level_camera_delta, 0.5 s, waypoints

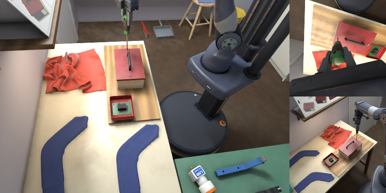R -42 556 868, 1 100 -3, 66 -3 -75, 32. Base. Camera 843, 6 80 60, 100 -8 0

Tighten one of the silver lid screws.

R499505501502505500468 B500500500
